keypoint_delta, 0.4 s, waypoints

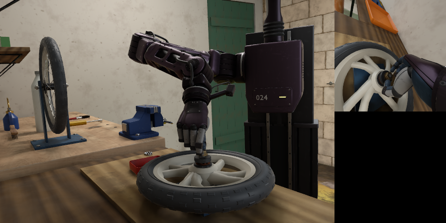R 64 170 571, 1 100 1, -26 1 -97, 14, tips 14 21 90, 14 58 92, 6 37 62, -9 35 53, -18 33 48. Base. Camera 278, -1 12 99, 100 6 0

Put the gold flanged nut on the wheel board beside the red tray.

R502501500525500482472499517t500500500i500499500m500500500r500499502l500500501 B500500500
